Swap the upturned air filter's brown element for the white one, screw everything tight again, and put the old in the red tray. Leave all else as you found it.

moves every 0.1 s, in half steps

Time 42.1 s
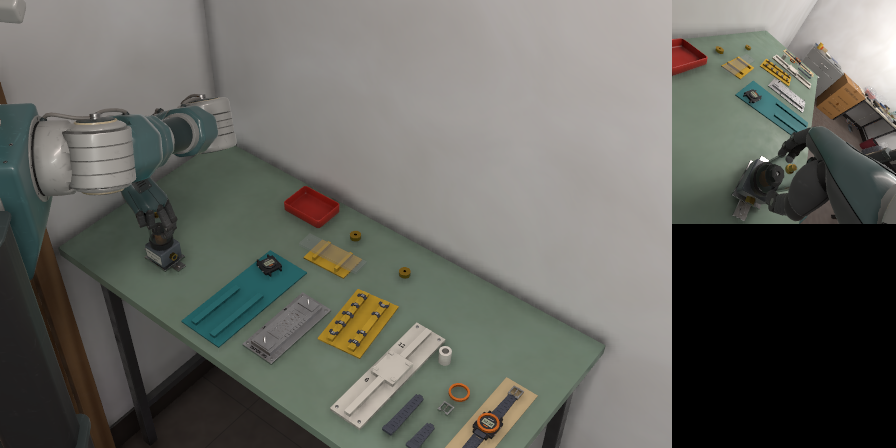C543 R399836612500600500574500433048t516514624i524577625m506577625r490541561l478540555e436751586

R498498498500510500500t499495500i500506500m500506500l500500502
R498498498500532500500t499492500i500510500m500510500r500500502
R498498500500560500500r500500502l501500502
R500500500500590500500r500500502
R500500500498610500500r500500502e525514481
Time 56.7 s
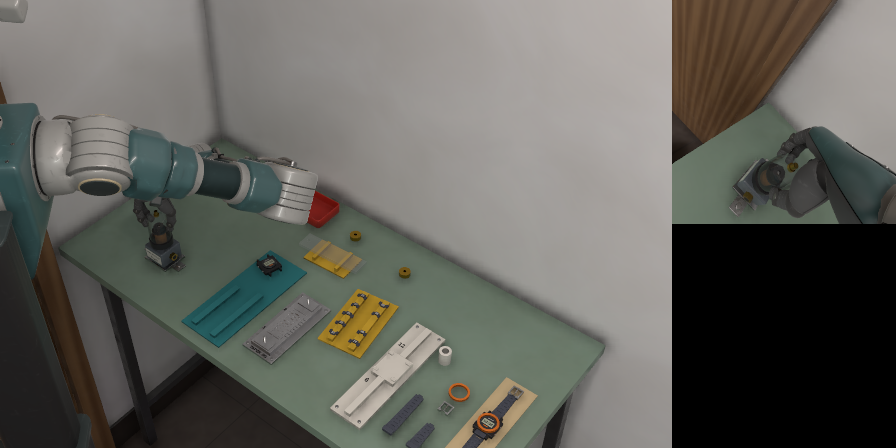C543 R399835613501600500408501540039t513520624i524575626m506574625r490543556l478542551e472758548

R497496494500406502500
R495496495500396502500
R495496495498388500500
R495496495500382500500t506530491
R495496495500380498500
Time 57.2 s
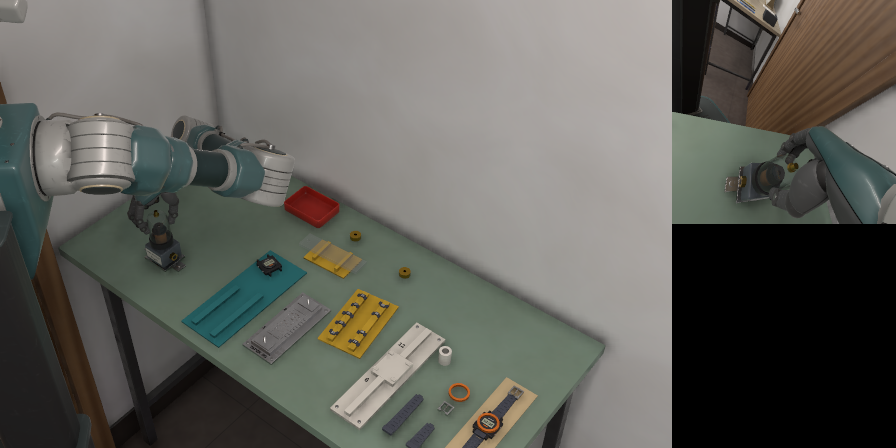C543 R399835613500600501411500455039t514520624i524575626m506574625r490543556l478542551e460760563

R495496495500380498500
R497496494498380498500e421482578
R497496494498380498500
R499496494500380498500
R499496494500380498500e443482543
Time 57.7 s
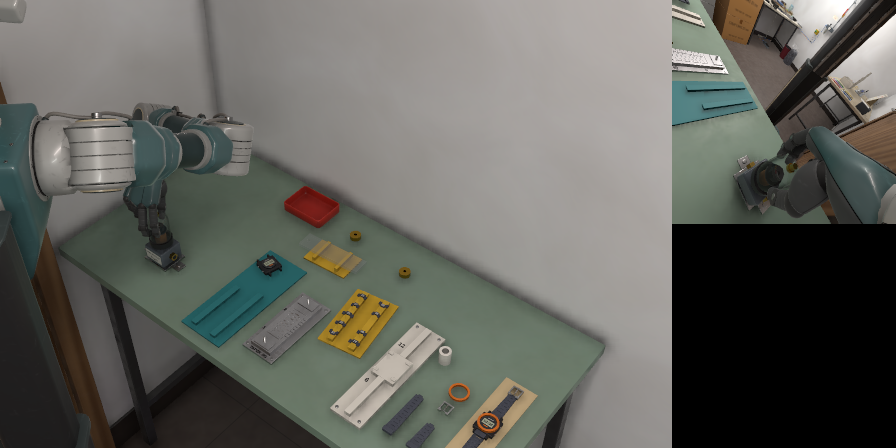C543 R398835613499600500492500400039t516519624i524574625m506572625r490543556l478542551e443757579

R499496494500380498500
R499496496502386498500e465476531
R497498496502408498500e477468527
R497496496500434498500t502532490m500488496
R500490498500468498500i497483496
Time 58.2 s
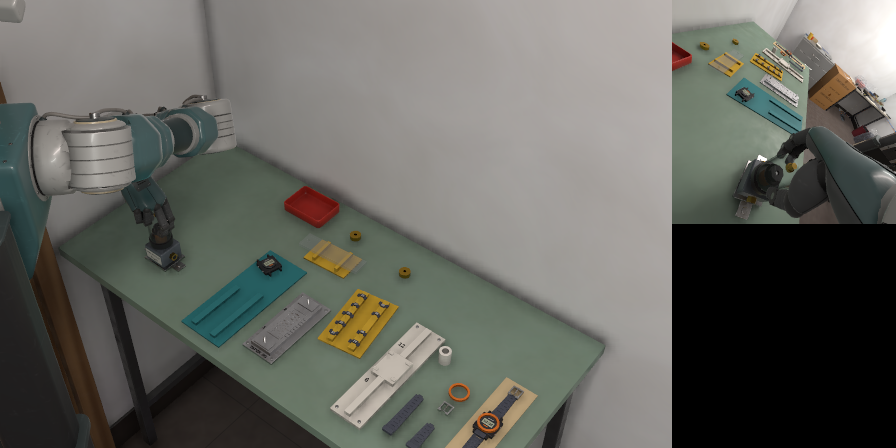C543 R398835612500600500570500429039t517519624i525574625m506572625r490543556l478542551e436751586

R500484498500496498500t501528492i498485497m500490497e501486508
R498470498500522500500t500525494i498486497m500491498e507472513
R498456498500544500500t500522495i498487498m500492498e514470510
R498444500500566500500t501523494i498487497m500491497e526478499
R498446498500574500500e533488492
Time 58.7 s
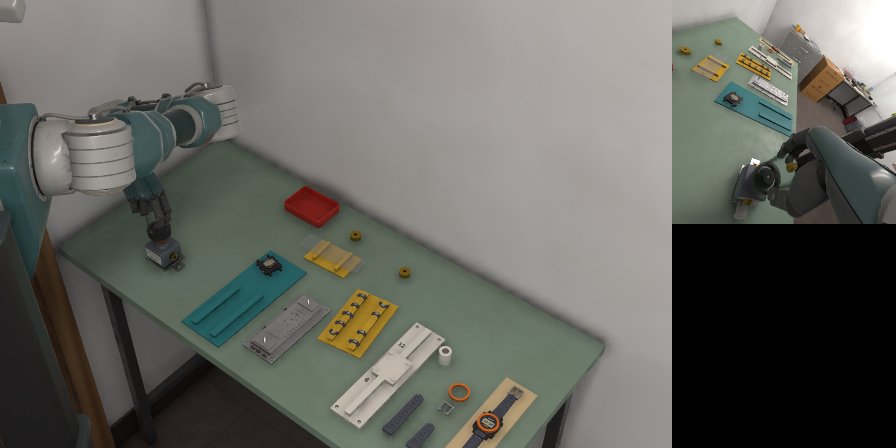C543 R398827612500600500553500415040t516519624i524575626m506573625r490543556l478542551e439745587

R500456498500562500500t502525494i498486497m500490497
R500470498500542500500t502528492i498484496m500488496
R498484498498520500500t502531491i498482496m500487496
hold
R496498499500500500500
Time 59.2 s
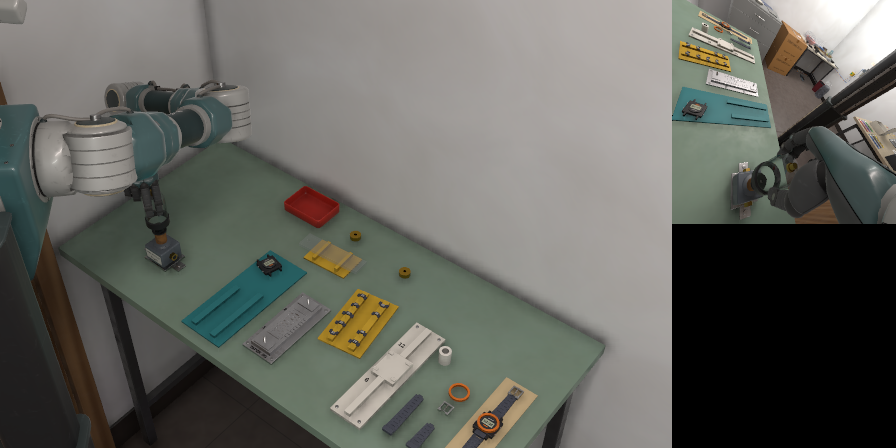C543 R399820612500600499523499403039t515520624i525574625m506573625r490543556l478542551e444744586

hold
hold
R499492496500504500500
R499480496500512500500
R502464500500526500500
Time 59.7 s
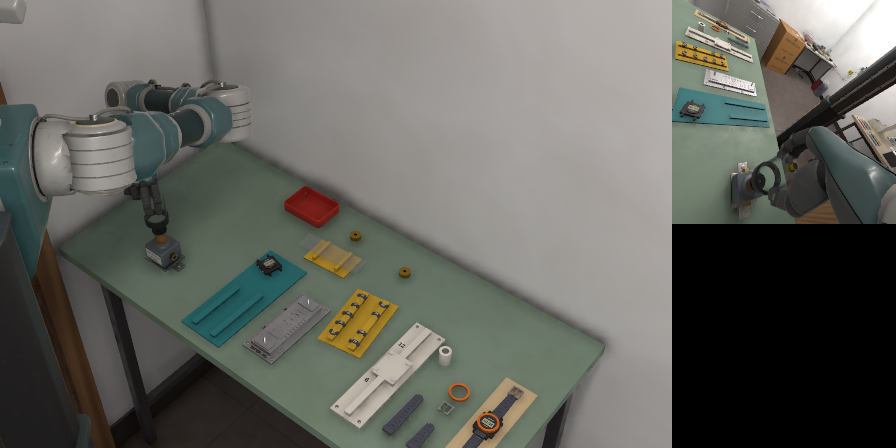C543 R398819612500600500520500402039t515520624i525574625m506573625r490543556l478542551e445744586

R505452503500538500500
R514464518500554500500
R524490532500568500500
R540534550500580500500e519512482
R552572561500584500500t502524494i498486497m501490497e503526485
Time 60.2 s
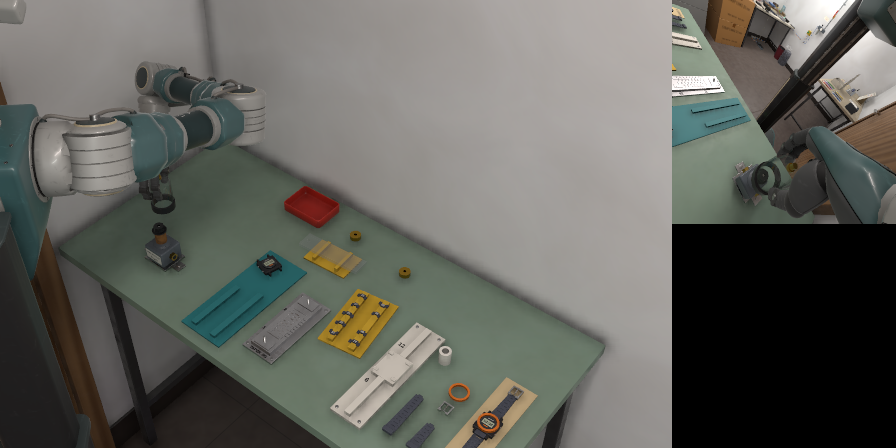C543 R402813617500600500478500403039t515520624i525574625m506573625r490543556l478542551e452743582

R555598567500586500500t503526493i497485497m501489497e486538488
R551608564500584500500t503529491i497483496m500488496e470548493
R540602551502574500500t503531491m500487496
R529592535502562500500i498482496
R516574519502544500500
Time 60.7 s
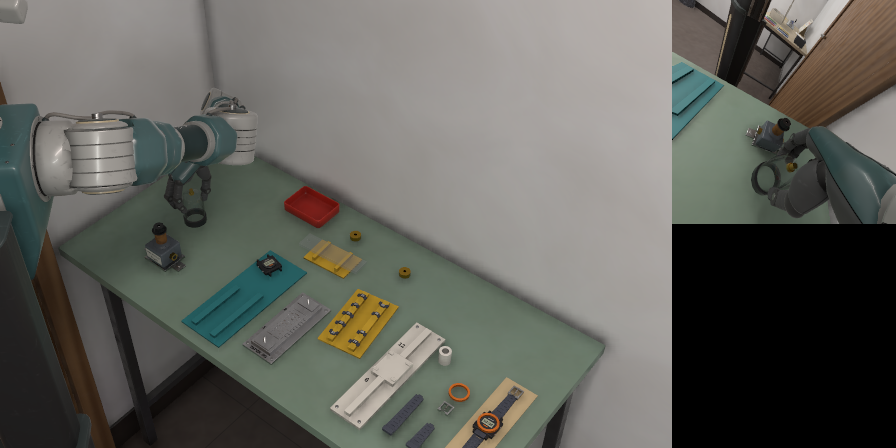C543 R416839633500600499417499444039t515520624i524574625m506573625r490543556l478542551e445753580

R505556505502528500500
R498534498504514499500
R497518496i497483496
R498506498t502522494i498487497m500491497
Rt502522495
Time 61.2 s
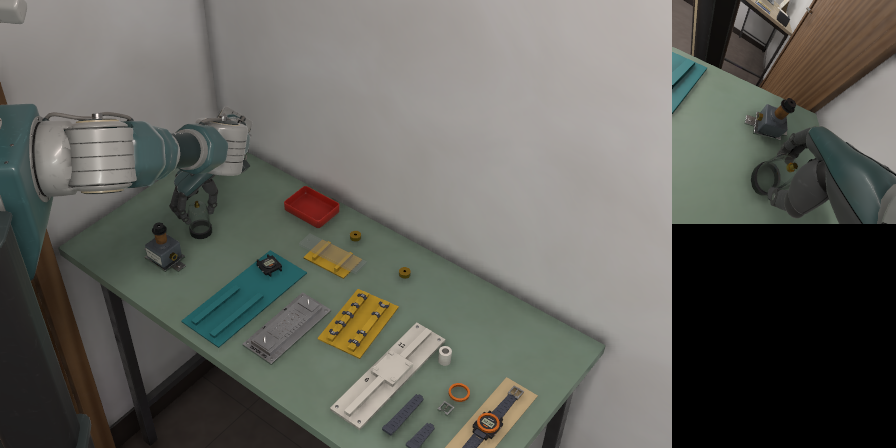C543 R417848634500600500410500455039t515519624i524575625m506573625r490543556l478542551e441758580

Rt502523494
Rt502522495
Rt502525494i498486497m500490497
Rt501517496i498490498m500493498
Rt500504500i500498500m500498500
Rt500499500i500501500m500501500
Rt500499500i500502500m500502500
Rt500499500i500502500m500502500
Rt500498500i500502500m500502500
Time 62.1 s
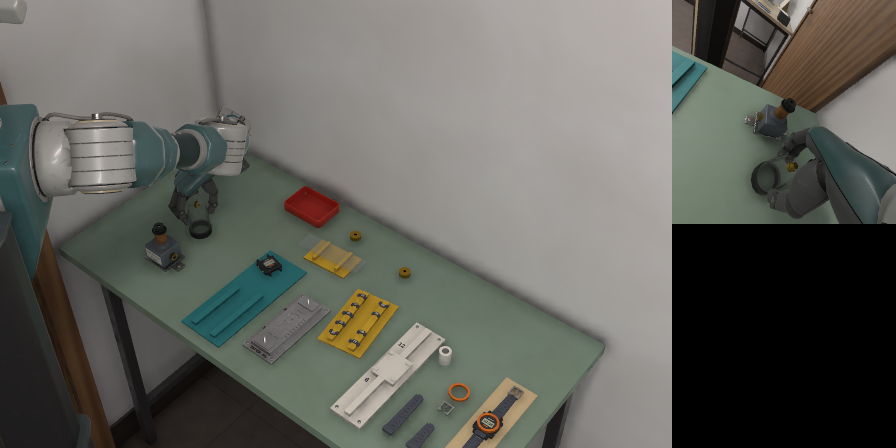C543 R417848634500600500411500455044t515517624i525577625m506575625r490543556l478542551e441758580

R499496496t500495500i500504500m500504500r500499501l500500501
R499488496t500493500i499507500m500507500r500498504l500498504
R499474496500504500500t500495500i499505500r500499503l500499503
R497454496500512500500r500498506l501498505
R494438491500524500500r500499504l500500503
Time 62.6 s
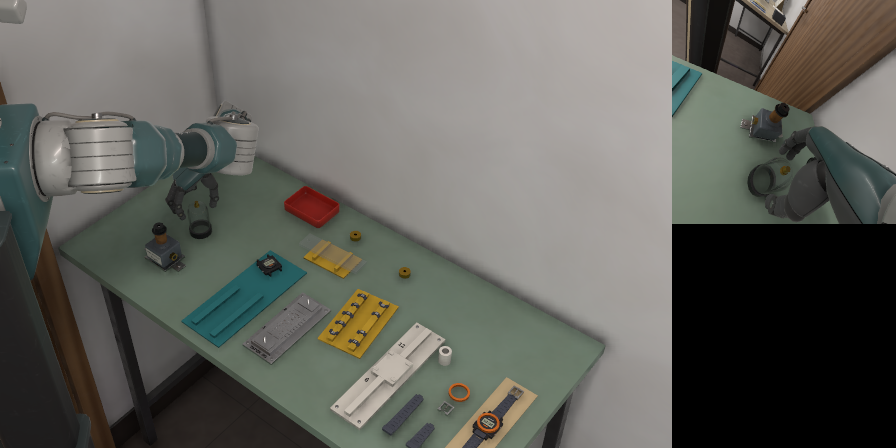C543 R416842634500600500408500460058t515510624i524583625m506583625r490541561l478540556e446756578

R486430480500540500500r500500504l500500503e592464456
R475432464500554500500r500500502
R457444443500566500500r500500502l501500502
R442460428500572500500t500502500i500499500m500499500r500499502l501499502
R437476422498570502500t500505500i500495500m500495500
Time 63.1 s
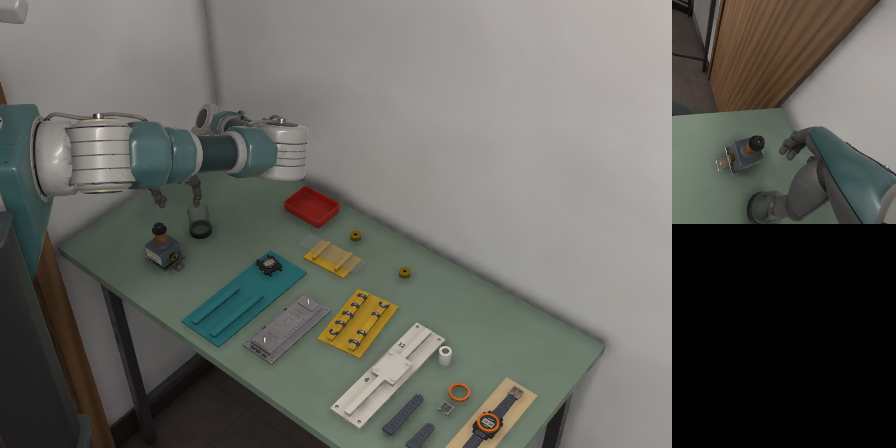C543 R408829622502600500401502510057t515511624i524583625m506582625r490540565l479539559e470747563

R442488430498564502500t500505500
R450498442499554504500t500505500i500495500m500495500
R464504460501538504500t500504500i500495500m500495500
R479506475500524502500t500504500e507496493
Rt500504500
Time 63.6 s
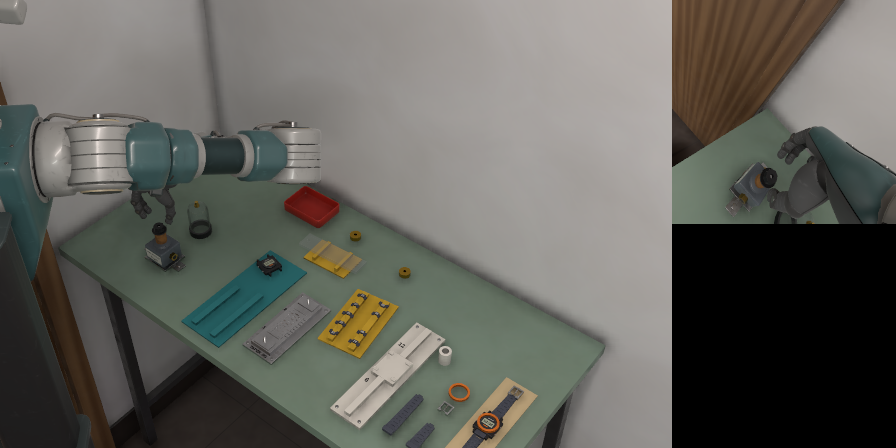C543 R399829612500600500410500543043t515517624i524575626m506575625r490540566l479539560e476744555

Rt500499500
Rt500501500
hold
Rt500501500
hold
R497500496
hold
hold
R497498496
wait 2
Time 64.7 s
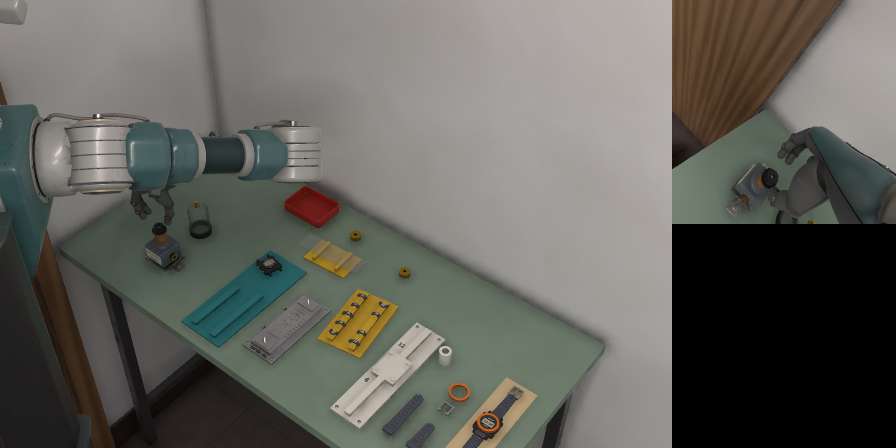C543 R399829612500600500410500544040t515519624i524575626m506574625r490540566l479539560e476744556

R497502496500516500500t500502500i500498500m500498500
R497504496500532500500t500503500m500499500
R497504494498552500500t501513498i499493499m500494499r500501499l500500499e501536463
R497504496500564500500t500501500i500499500m500499500r500500501l501500500
R497508496500576500500t501510498i500494499m500494499r500500499l500500499
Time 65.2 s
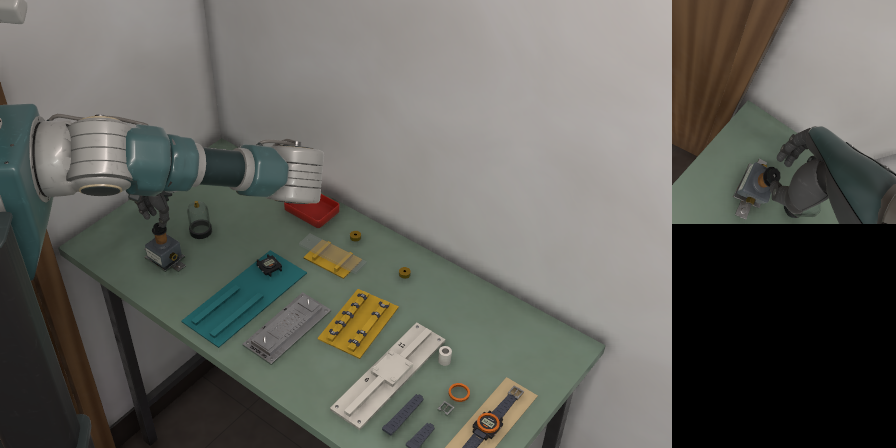C543 R399830611500600500433500574029t516526624i523570625m506570625r490540566l479539559e477750549

R498508498500590500500t499496501i500500501m500500501r500500501l500500501
R498510500500602500500i500501500
R498510500500610500500
R498510500500614498500t500498500m500501500
R498512498500616498500
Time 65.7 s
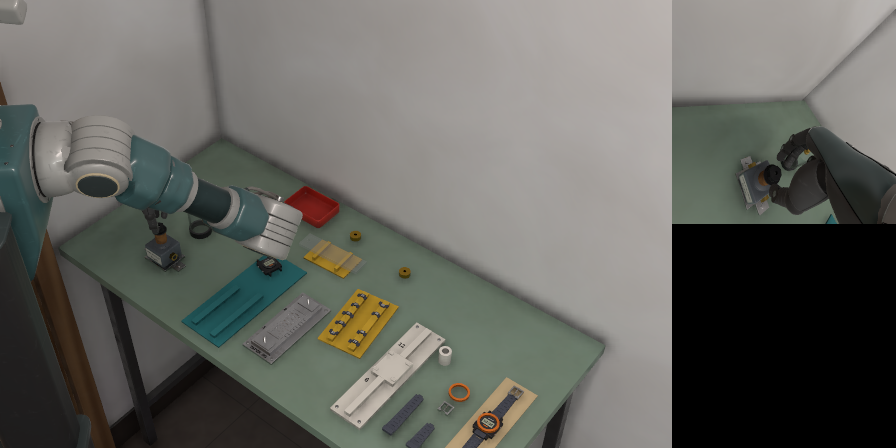C543 R399833612499600500516500599032t515523624i524571625m506570626r490540566l479539560e465771540

R496512499500614498500e394584500
R495512497500614498500e386572509
R498512498498612498500t500502500i500498500m500499500e381560516
R495512497498610498500t500506499m500497499r500500499l500500499e381550518
R495510497498600498500t500501500m500499500r499500500e392534520
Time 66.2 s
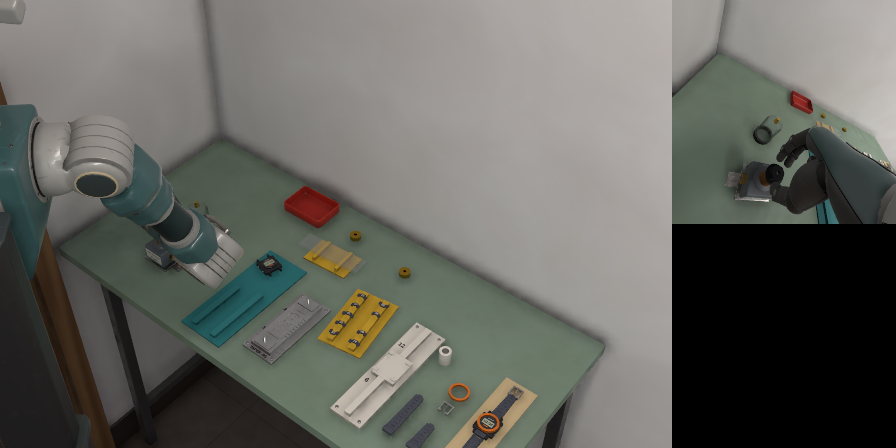C543 R399836612499600501590500543027t515527624i524569625m506568625r490540566l478539560e437788541

R493508495498576498500t500505499i500498500m500497499r500500499
R495504497498550498500t500498500i500500501m500501500r500500501
R497502496500524500500m500501500l501500500
R498500498t500497501i500501500
hold
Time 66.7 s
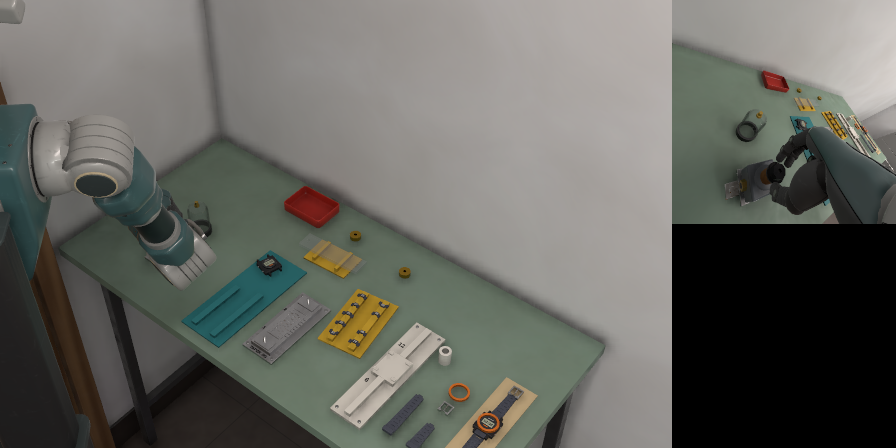C543 R399837611500600500599500513029t515525624i524569626m506569625r490540567l479539559e425791543

hold
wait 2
Rt500504500i500496500m500497500
Rt500506500i500491500m500492500
Rt500506500i500495500m500490500
Rt500505500i500499500m500495500
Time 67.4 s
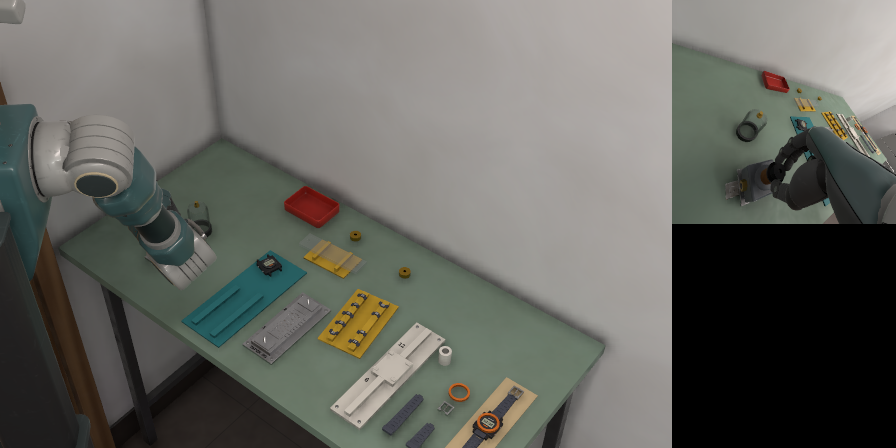C543 R399837611500600500599500513019t515529625i524564626m506563625r490540567l479539559e425791543

Rt500505500m500501500
Rt500506498i499495499m500497498r500500499
Rt501512496i499491498m500493497r500500497l500500498
Rt502518493i498488496m499489495
R498500498500494500500t502518493m499489495r500500497l501500497
R498500498500474500500t503519493i499490497m499488495r500500497
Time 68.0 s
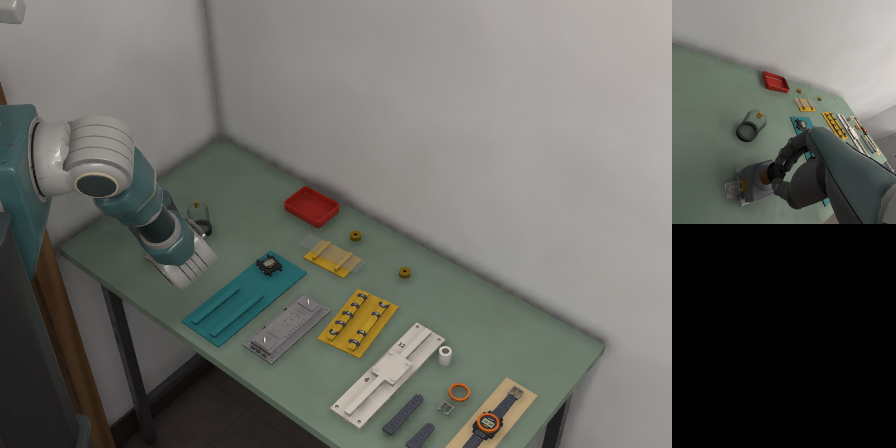C543 R399837611500600500599500515015t514532624i523562625m506562625r490540564l479539557e425791543

R500500500500448500500t502513496i500493498m500492497r500500497l501501498
R500500500500418500500t502514496i499492498m500491497r500500497l500500498e591476485
R500500502500394500500t502517495i498491498m500490496r500500497l500500498
R500500502500382500500t503519493i498491497m500489495l500500498
R498500500500380502500t503518494i499492498m500491496r500501497l500501498e626432489
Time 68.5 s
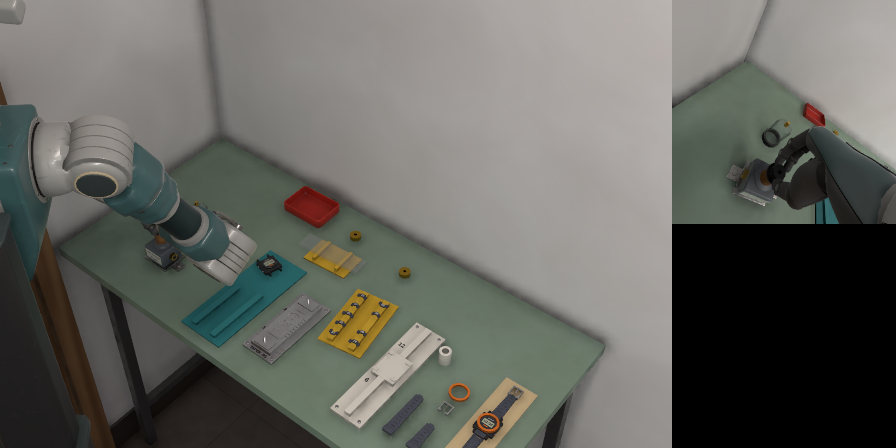C543 R399837612501600500572500569015t514531624i524561625m506561625r490540560l479539554e447784540

R498500500500380502500t503520493i499492497m500490495l500501498
R496500501500380502500
R496500499500380500500i498491497r499501499l500501499e589406520
R493500497500382500500
R493500497500398502500
